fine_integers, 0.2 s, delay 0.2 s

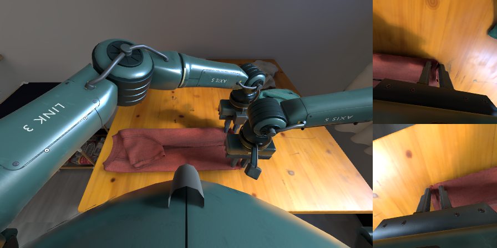R 317 -158 766, 1 0 -100, 4 100 0, 21. L 449 -158 766, -1 1 -100, -3 -100 -1, 20. Base. Head 0 50. Camera 106 0 1202, 64 0 -76, 0 -100 0
31706,-15764,76636,622,31307,11,2105,44881,-15792,76561,-31297,510,140,2014,0,0,0,1,8712

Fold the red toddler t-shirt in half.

31737,-15225,76443,632,31343,23,953,44900,-15397,76268,-31333,506,267,956,3,3,-2,11,8709
